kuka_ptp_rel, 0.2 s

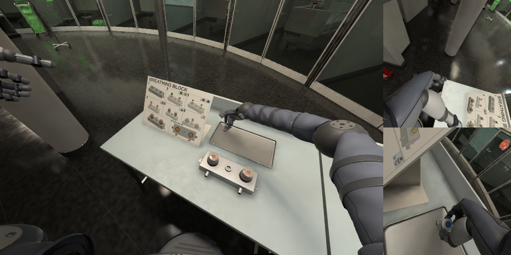R joints 81 20 -111 55 75 -32 35, 721 -126 72, 0 0 -100, 96 28 0, 13, tips 15 26 124, 15 65 125, 6 43 69, -10 40 61, -21 40 55. L joints 36 112 4 128 95 -92 149, 394 410 508, 71 -27 -65, 6 -90 43, 96, tips 15 12 123, 21 -106 124, 4 -106 125, -13 -107 122, -28 -104 102. Torso joints 770. Base. Camera 130 11 661, 68 8 -73, 12 -99 0

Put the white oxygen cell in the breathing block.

R: PTP_REL {A1 2.15, A2 6.98, A3 -0.30, A4 13.24, A5 -3.02, A6 0.60, A7 -1.52}
R: GRIP(0.0)
R: SET_middle({middle_x 0.0, middle_y 0.1, middle_z -1.7})
R: SET_ring({ring_x 0.1, ring_y 0.0, ring_z -1.7})
R: SET_little({little_x -0.4, little_y -0.2, little_z -1.4})
L: PTP_REL {A1 0.27, A2 -0.15, A3 -0.29, A4 -0.03, A5 -0.11, A6 -0.06, A7 -0.11}
